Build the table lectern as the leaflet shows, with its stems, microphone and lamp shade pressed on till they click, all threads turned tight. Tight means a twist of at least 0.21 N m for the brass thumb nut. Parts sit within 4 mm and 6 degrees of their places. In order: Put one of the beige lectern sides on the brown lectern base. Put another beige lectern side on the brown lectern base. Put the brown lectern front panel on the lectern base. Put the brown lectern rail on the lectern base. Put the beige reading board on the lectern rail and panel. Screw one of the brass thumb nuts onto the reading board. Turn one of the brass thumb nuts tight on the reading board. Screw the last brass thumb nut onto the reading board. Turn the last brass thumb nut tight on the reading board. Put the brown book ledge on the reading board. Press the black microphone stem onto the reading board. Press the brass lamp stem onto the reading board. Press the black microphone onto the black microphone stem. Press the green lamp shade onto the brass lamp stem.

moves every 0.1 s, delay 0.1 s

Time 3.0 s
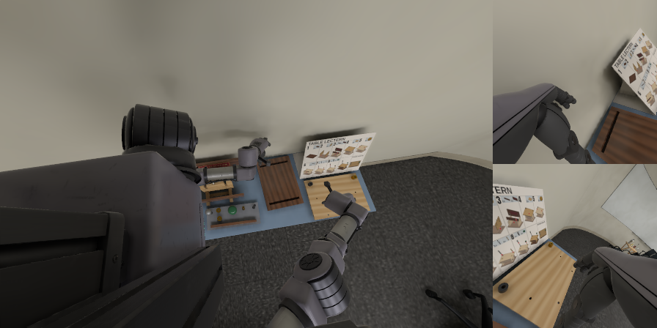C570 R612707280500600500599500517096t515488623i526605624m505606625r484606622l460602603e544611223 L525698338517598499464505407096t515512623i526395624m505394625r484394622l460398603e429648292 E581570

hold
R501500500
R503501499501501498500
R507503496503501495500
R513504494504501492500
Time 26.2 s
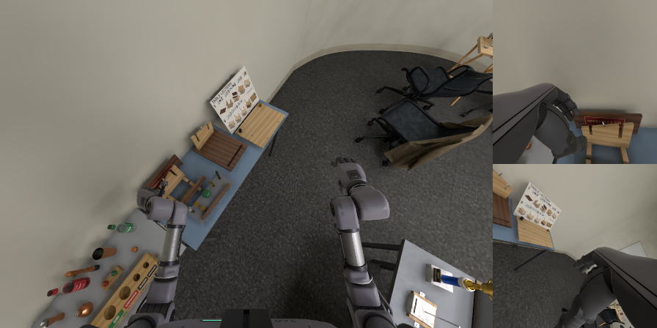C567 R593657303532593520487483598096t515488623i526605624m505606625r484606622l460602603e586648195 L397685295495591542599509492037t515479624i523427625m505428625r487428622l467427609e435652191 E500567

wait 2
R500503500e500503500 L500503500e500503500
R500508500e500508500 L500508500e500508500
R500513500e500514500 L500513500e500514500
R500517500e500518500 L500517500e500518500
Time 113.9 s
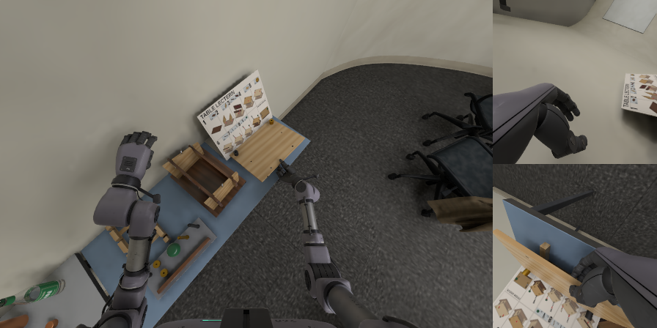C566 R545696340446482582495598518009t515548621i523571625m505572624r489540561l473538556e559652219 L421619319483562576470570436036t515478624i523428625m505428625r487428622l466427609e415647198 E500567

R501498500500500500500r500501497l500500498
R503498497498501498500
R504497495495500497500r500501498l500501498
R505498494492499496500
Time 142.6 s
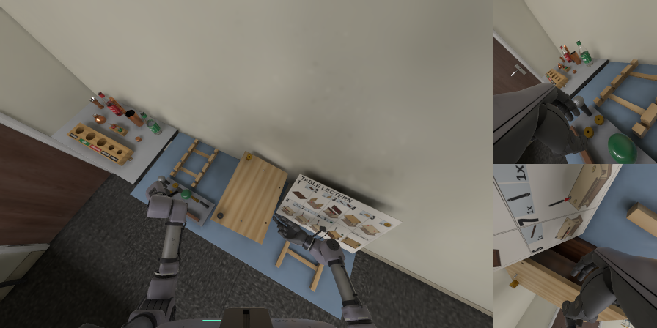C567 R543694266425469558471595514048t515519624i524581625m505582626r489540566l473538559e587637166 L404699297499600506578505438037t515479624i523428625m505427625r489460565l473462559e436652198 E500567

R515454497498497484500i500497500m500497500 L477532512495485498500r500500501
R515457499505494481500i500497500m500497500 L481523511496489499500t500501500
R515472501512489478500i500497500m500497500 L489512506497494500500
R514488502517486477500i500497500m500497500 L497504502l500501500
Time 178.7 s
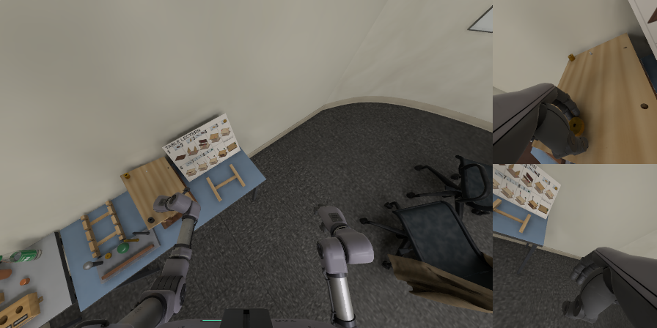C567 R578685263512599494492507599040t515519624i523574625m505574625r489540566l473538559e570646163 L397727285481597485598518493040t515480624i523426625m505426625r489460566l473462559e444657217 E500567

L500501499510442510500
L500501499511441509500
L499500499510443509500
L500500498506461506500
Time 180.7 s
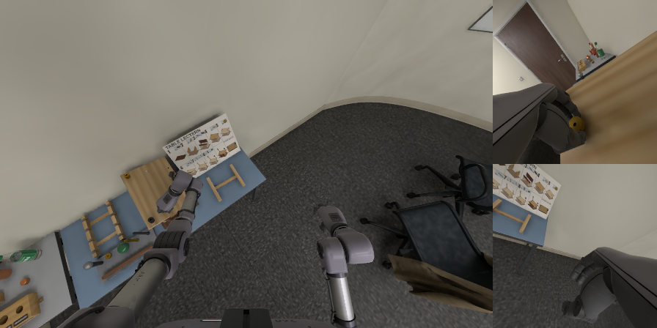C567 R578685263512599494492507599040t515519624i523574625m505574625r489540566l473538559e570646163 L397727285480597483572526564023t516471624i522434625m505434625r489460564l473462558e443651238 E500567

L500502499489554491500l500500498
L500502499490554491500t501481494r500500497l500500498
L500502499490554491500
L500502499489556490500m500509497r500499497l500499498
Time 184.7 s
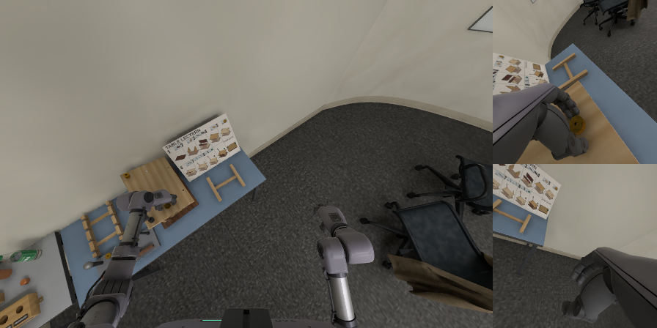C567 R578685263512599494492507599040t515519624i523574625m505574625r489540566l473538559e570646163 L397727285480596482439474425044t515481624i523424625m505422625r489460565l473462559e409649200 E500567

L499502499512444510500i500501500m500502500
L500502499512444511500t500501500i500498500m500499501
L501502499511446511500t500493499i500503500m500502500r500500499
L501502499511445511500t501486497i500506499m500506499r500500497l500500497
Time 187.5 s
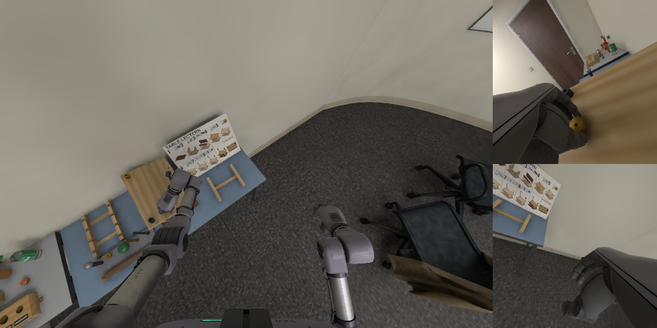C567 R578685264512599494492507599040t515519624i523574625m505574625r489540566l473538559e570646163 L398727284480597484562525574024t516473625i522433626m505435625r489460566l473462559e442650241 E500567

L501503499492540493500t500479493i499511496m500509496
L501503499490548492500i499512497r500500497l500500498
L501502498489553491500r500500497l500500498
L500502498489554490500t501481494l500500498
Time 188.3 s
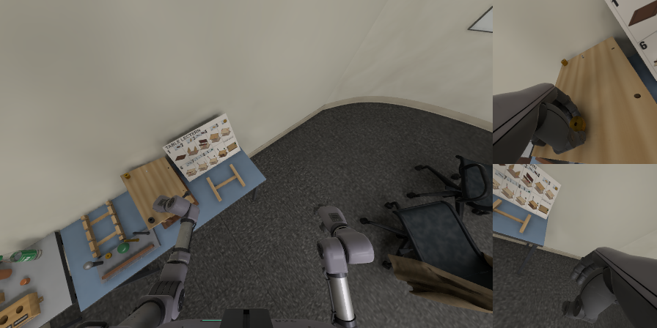C567 R578685263512599494492507599040t515519624i523574625m505574625r489540566l473538559e570646163 L398727284480596483586509449022t516471624i522434625m505436625r489460559l473462554e441658204 E500567

L500503498489555490500
L500503498489555490500r500499498l500499498
L500503498489555490500
L500503498488556490500
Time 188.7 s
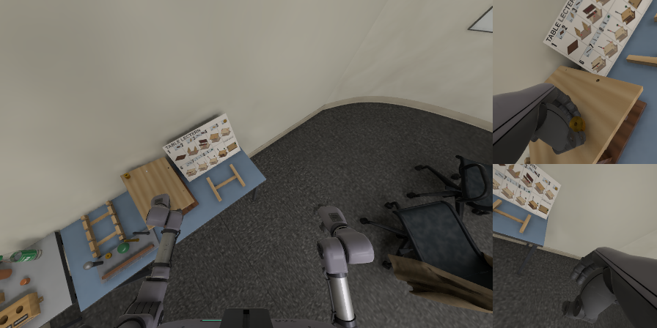C567 R578685263512599494492507599040t515519624i523574625m505574625r489540566l473538559e570646163 L397727284480597484524489404022t515472624i522434625m505436625r488459557l472461552e429655192 E500567

L500503498488555490500r500498499l500499499
L500503498488555490500
L500503498488555490500
L500503498488555490500
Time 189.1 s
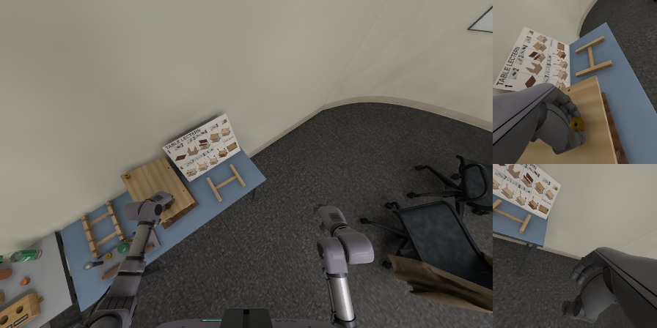C567 R578685263512599494492507599040t515519624i523574625m505574625r489540566l473538559e570646163 L397727284479596484438474426022t516472624i522434625m505437625r488457555l472460551e408649201 E500567

L500503498488554490500
L500503498488555490500
L500503498488555490500
L500503498488555491500
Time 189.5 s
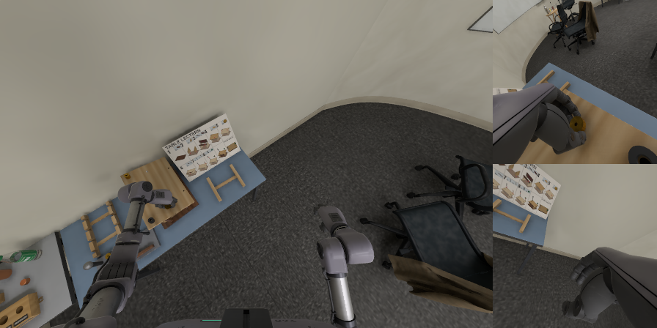C567 R578685263512599494492507599040t515519624i523574625m505574625r489540566l473538559e570646163 L397727284480597484403478487022t516472624i522434625m505436625r488457555l472460551e408648218 E500567

L500503498489555491500
L500503498488555491500
L500502498491542493500
L501502498495522496500
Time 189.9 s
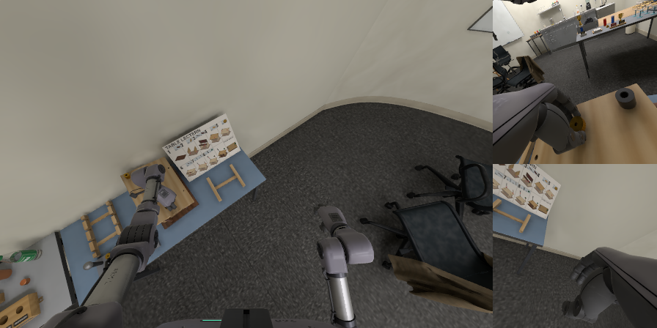C567 R578685263512599494492507599040t515519624i523574625m505574625r489540566l473538559e570646163 L397727284480597484420494560022t516472624i522434625m505436625r488457555l472460551e419643245 E500567

hold
L500502498
hold
Lt498481494m500507497
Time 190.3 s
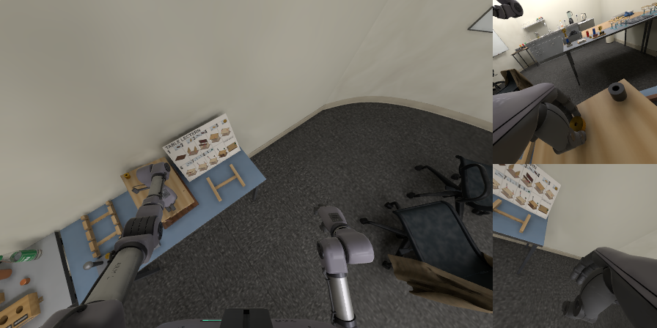C567 R578685263512599494492507599040t515519624i523574625m505574625r489540566l473538559e570646163 L397727284480597484427497568022t516472624i522434625m505436625r488457555l472460551e423641251 E500567

L500502499500499500500t499491498i500505499m500504499
L500502500501497501500t501500500i500499500m500501500
L500502500501495501500t501501500m500499500
L500502500501494501500i500499500
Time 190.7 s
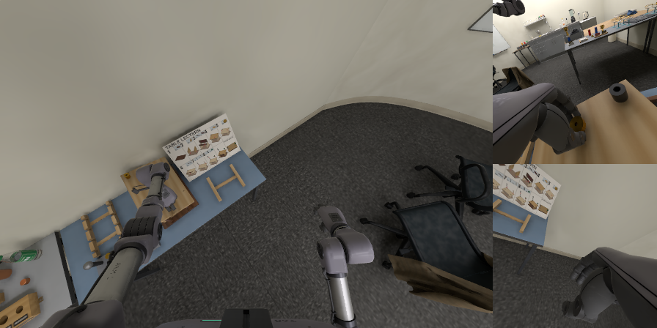C567 R578685263512599494492507599040t515519624i523574625m505574625r489540566l473538559e570646163 L398727284480597483424495565024t516473624i522433626m505435625r488457555l472460551e422641250 E500567

L499502499502490501500t500501500i500499500
L499502499504484502500t500502500i500499500m500499500
L499502499506476504500t501506500i500495500m500494500r500501501l500500501
L498502498507468506500t501508500i501492500m500492500r500502505l500501504
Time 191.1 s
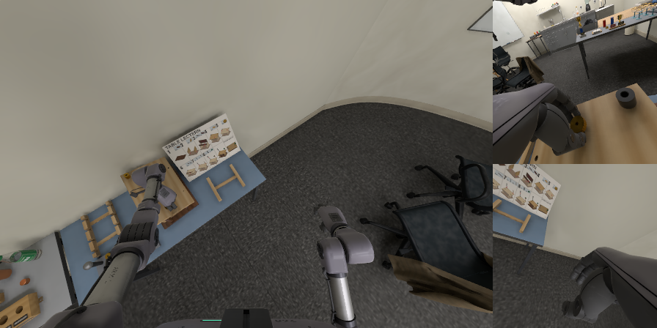C567 R578685263512599494492507599040t515519624i523574625m505574625r489540566l473538559e570646163 L398727285480597484414491550027t515474624i522432625m505434625r488457555l472460551e420643246 E500567

L499502498508460507500t500509500i501492500l501503506
L499503498510451508500i501492500m500496500r500501505l501502506
L500503498512447509500r500501506
L500502498513445509500t499501500m500498500l500500503
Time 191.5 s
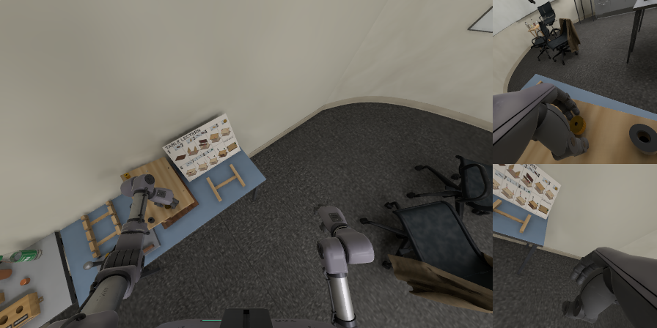C567 R578685263512599494492507599040t515519624i523574625m505574625r489540566l473538559e570646163 L397727284479596482406476478043t515483624i523424625m505426625r489459562l473462558e408648220 E500567

L500503498512446509500t500497500i500499500m500500501r500501504
L500503499512445510500t500490499i500504500m500503500r500500501l500501500
L500503499512446510500t501482498i499508500m500507499r500500497l500500497
L500502498512446510500t502480496i499510499m500509498r500500497
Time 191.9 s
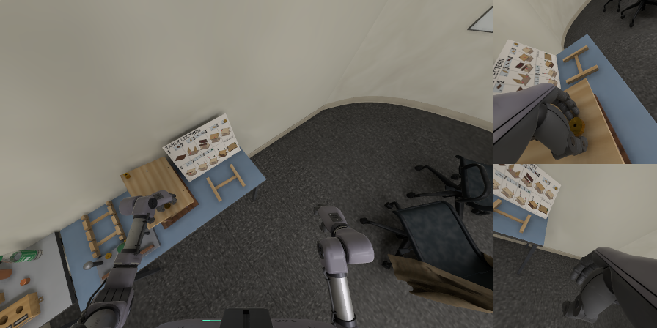C567 R578685263512599494492507599040t515519624i523574625m505574625r489540566l473538559e570646163 L398727284481597482445474420037t515478624i523426625m505427624r489460565l473462559e408649202 E500567

L499502498512445511500t501486497r500500497
L501502499512445511500t501491498m500504499r500500497l500500498
L502502500511446511500t501502501i500498501m500500501l500500498
L501502500511446511500t501506501i500496501m500498501r500500497l500500498
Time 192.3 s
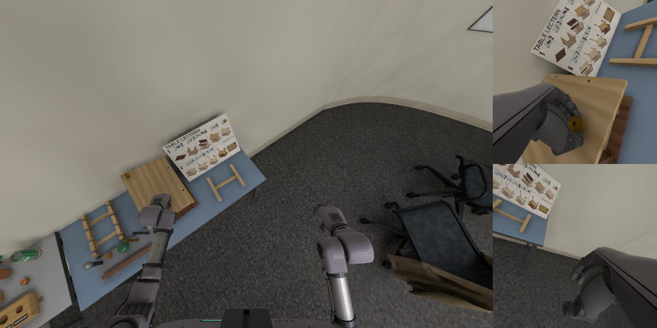C567 R578685263512599494492507599040t515519624i523574625m505574625r489540566l473538559e570646163 L397727284482597483532490406024t514471623i522432624m505432624r489459560l473462555e427655192 E500567

L501502500511445511500t502505501m500498501r500499500l500499500
L500502500511445511500r500500502l500500502
L500502500511445511500t500504501i500496501m500496501r500500504l500500503
L500502500510445511500m500496501
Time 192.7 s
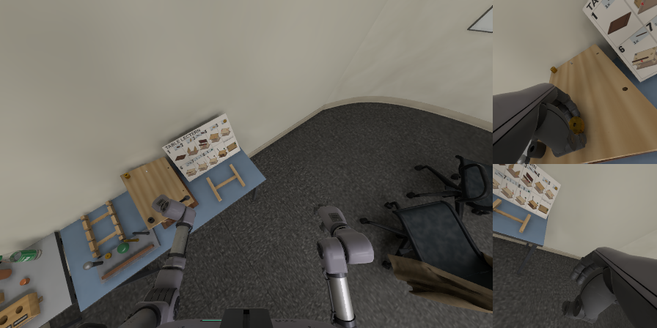C567 R578685263512599494492507599040t515519624i523574625m505574625r489540566l473538559e570646163 L398727284481597484590511458031t515476624i523430625m505430625r489459562l473462556e441658204 E500567

L500502499510446510500t500503500r500500503l500500502
L500503499510445510500
L500503499510444510500
L500502498510445509500
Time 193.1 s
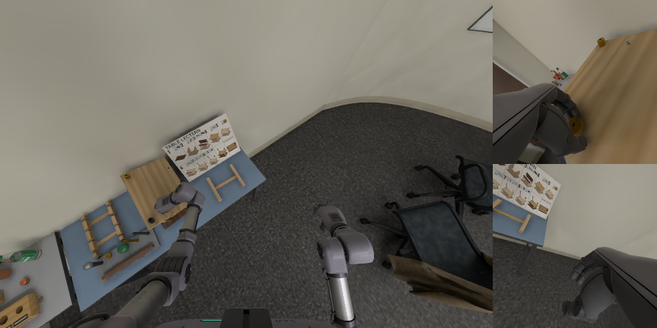C567 R578685263512599494492507599040t515519624i523574625m505574625r489540566l473538559e570646163 L398727285480597485593523528036t514479624i523429625m505427625r489459564l473462558e444656221 E500567

L499502497510446509500
L499502497510445509500
L501502497507459506500
L501502497503479502500
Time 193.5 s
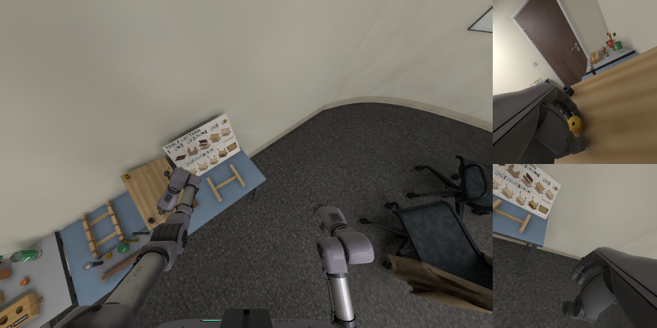C567 R578685264512599494492507599040t515519624i523574625m505574625r489540566l473538559e570646163 L397727285479597485539523589036t514479624i523429625m505427625r489459564l473462558e440645250 E500567

L501502497500494500500i500498500
hold
hold
Lt500496500i500502500m500503500
L499502498499502499500t500491499i500504500m500506499
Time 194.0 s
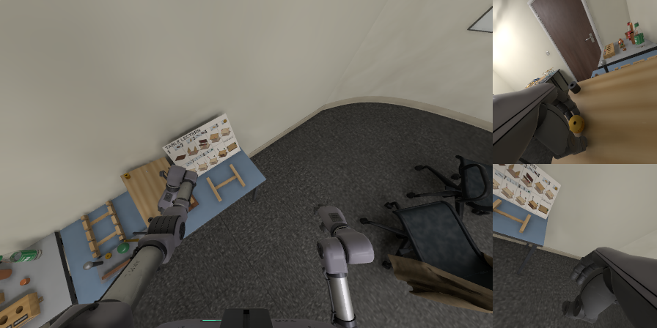C567 R578685263512599494492507599040t515519624i523574625m505574625r489540566l473538559e570646163 L398727285480597484534522591037t515480624i523428625m505427625r489459564l473462558e439644252 E500567

L499502498499504499500t501484497i499507499m500509498r500500498l500500499
L500502498499505500500t502478495i499510498m500510497r500500497l500500498
L501502499499505499500t502483495m500509497
L500502499499505499500r500500497l500500498
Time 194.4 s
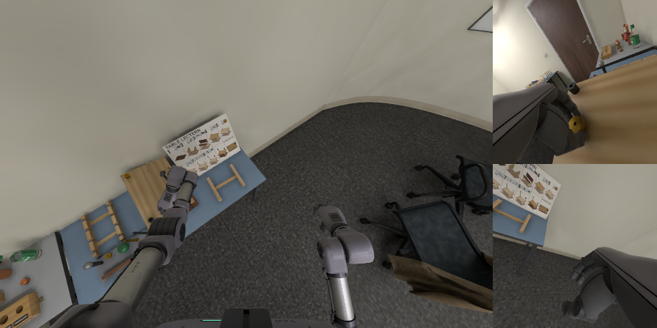C567 R578685263512599494492507599040t515519624i523574625m505574625r489540566l473538559e570646163 L398727285480597484539523589024t515471623i522432625m505433624r489459562l473462557e440645250 E500567

L500502499499505499500t501485496i499508499r500500497l500500498
L500502499499506499500l500500498
L499502499498509498500m500508498r500499497l500499498
L499502499496518496500t501484496i499509498m500508498l500499498
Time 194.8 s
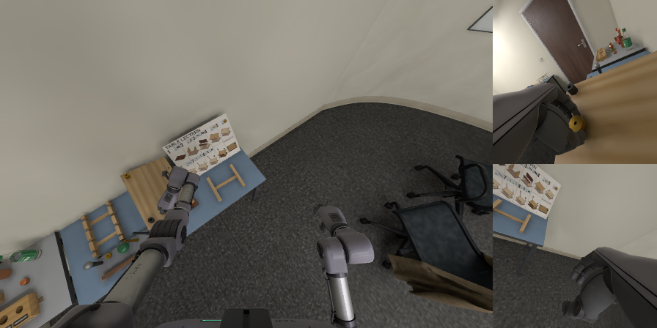C567 R578685263512599494492507599040t515519624i523574625m505574625r489540566l473538559e570646163 L398727284480596483544524586023t516470623i522432625m505434624r488459559l473462555e441646249 E500567

L500502499494530494500
L500503499493540493500t500483495r500499498l500499498
L500503499492546492500
L500503498490549492500
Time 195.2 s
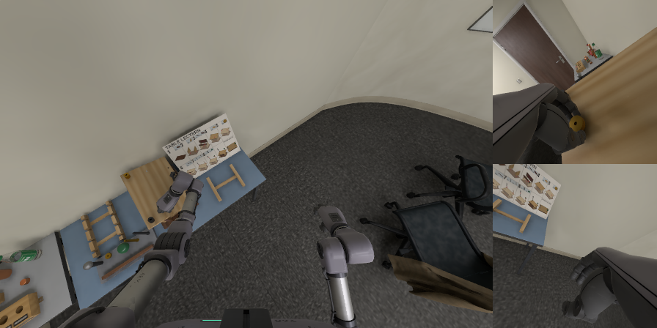C567 R578685263512599494492507599040t515519624i523574625m505574625r489540566l473538559e570646163 L398727285480597484580526554023t516470624i522432625m505434625r488458556l472461552e444654231 E500567

L500503498490550491500
L500503499490550491500
L500503499490550491500
L500503498490550491500
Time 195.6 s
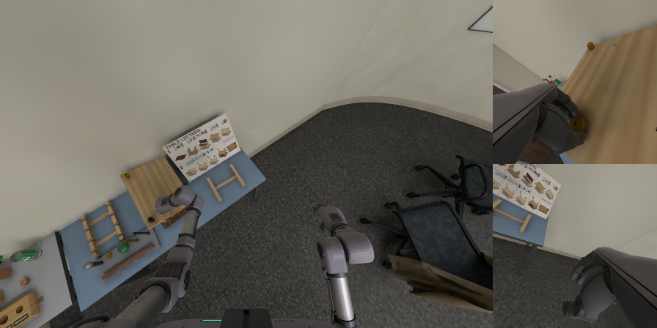C567 R578685263512599494492507599040t515519624i523574625m505574625r489540566l473538559e570646163 L398727284480597483598519493023t515470624i522432625m505434625r488458556l472460552e444657214 E500567

L500503498490550491500
L500503498490549491500
L500503499491547492500
L500503499495530495500
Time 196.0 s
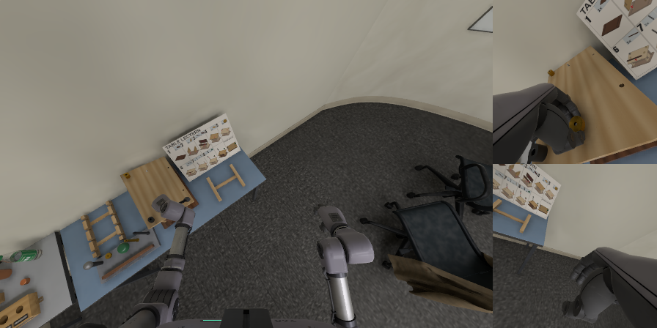C567 R578685263512599494492507599040t515519624i523574625m505574625r489540566l473538559e570646163 L397727284480596483570502428023t515471624i522433625m505434625r488458556l472460551e436657197 E500567

hold
L501503499499503499500
hold
hold
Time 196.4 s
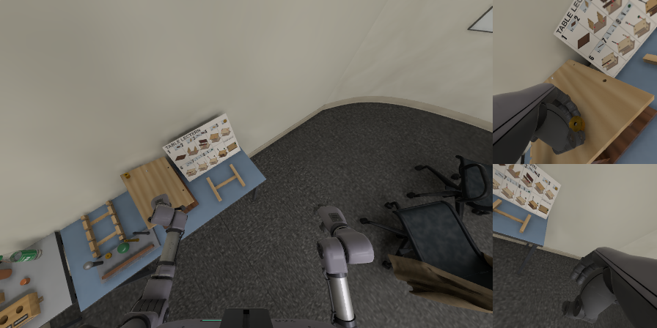C567 R578685263512599494492507599040t515519624i523574625m505574625r489540566l473538559e570646163 L397727284480597484548495413023t515471624i522432625m505434625r488458556l472460551e432656193 E500567

L500503500497512498500t501478492i499511497m500510496
L499503501495524496500t503464484i499518494m500517492r500500501
L498503500493534494500t505457477i498522492m500521489
L499503499492539493500t506456476i498523492m500522489
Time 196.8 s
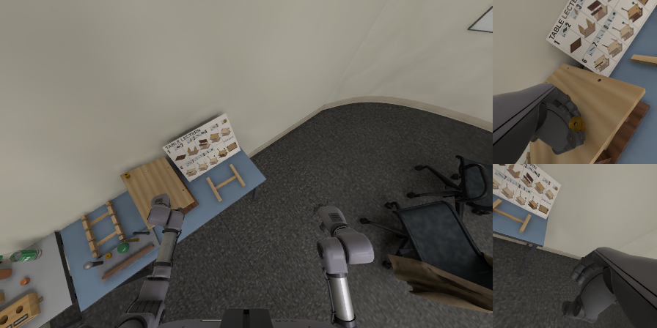C567 R578685263512599494492507599040t515519624i523574625m505574625r489540566l473538559e570646163 L397727284480597484528490404022t515470623i522433625m505435625r488458556l472460551e425654192 E500567

L499503500492541493500r500500499
L500503500492539494500l500499499
L500502500495526496500
L501502500498510498500
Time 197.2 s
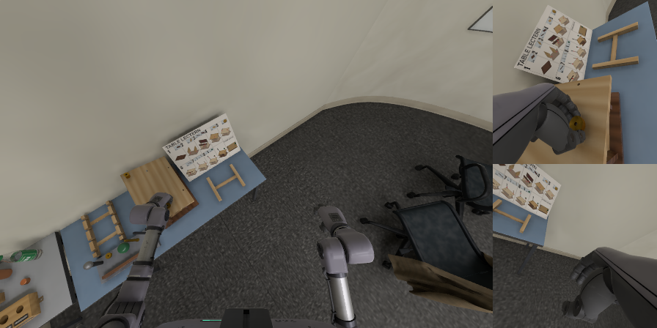C567 R578685263512599494492507599040t515519624i523574625m505574625r489540566l473538559e570646163 L397727284480597484473478406021t516470624i522433625m505436624r488458556l472460551e413651195 E500567

Lt504457477m500520491
Lt504458478i498522492m500519491r500499500
L500503500500503500500t504459479i498521493
L500503500497517497500
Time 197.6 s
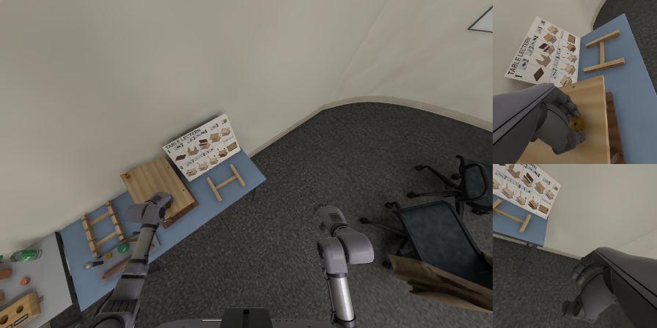C567 R578685263512599494492507599040t515519624i523574625m505574625r489540566l473538559e570646163 L397727284480597484469478408021t515470624i522434625m505435624r488457555l472459551e413650195 E500567

L500503500494529495500t504461480i498520493m500518491
L499502501496522497500t504461481m500518492
L500503500498510499500t504462481i499519493
Lm500517492
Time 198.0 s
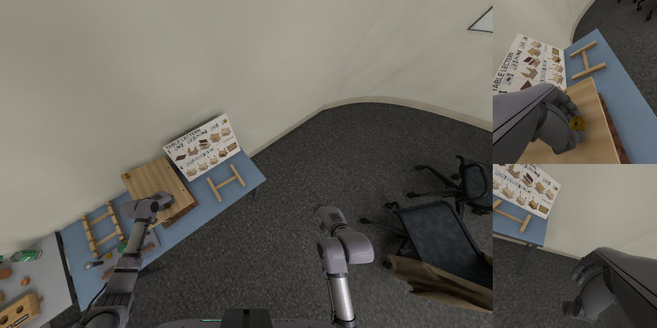C567 R578685263512599494492507599040t515519624i523574625m505574625r489540566l473538559e570646163 L397727284480597484444475421021t516470624i522433625m505436624r488457555l472459551e408649200 E500567

L500502500500501500500t503462482
hold
L500502501500502500500
L500503501498511499500
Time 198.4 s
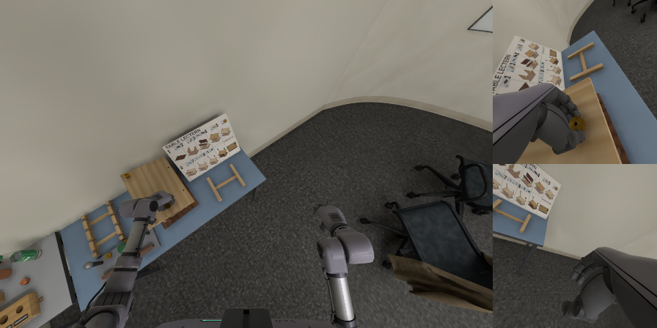C567 R578685263512599494492507599040t515519624i523574625m505574625r489540566l473538559e570646163 L397727284480597483443475422021t515470624i522433625m505436625r488457555l472459551e408649200 E500567

L500503501496520497500
L499503501495528495500
L500503500494531494500
L500502500496522496500
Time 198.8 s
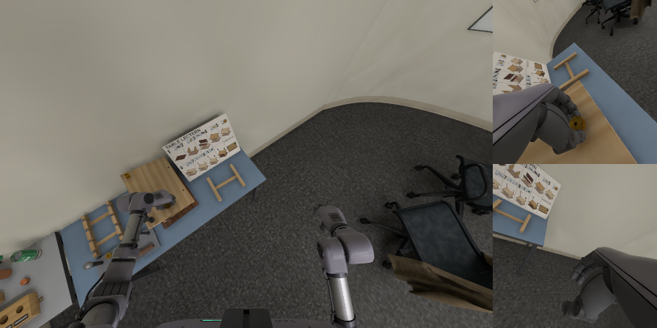C567 R578685263512599494492507599040t515519624i523574625m505574625r489540566l473538559e570646163 L397727284480597483418474449021t517470624i522433625m505436624r488457555l472459551e406648210 E500567

Lt502461480i498520493m500518491
hold
Lt502460479i498521493m500519491
L500502501500502500500
L500503501499510499500
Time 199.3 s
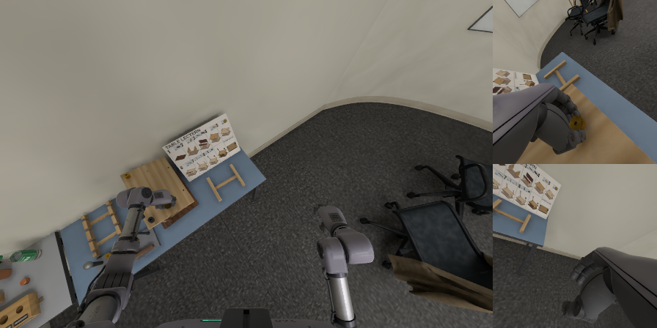C567 R578685263512599494492507599040t515519624i523574625m505574625r489540566l473538559e570646163 L397727284480597483414475456021t516470624i522433625m505436625r488457555l472459551e406648212 E500567

L500503500497517497500
L501502500497514498500
hold
hold
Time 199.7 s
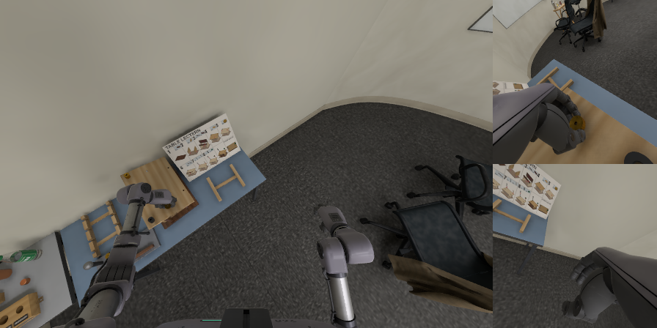C567 R578685263512599494492507599040t515519624i523574625m505574625r489540566l473538559e570646163 L397727284481597483407476471021t516470623i522433625m505436625r488457555l472459551e407648217 E500567

Lt501460480
L500502500500503500500
L500502500498514498500
L501501501496524496500t502461481i499520493m500518492
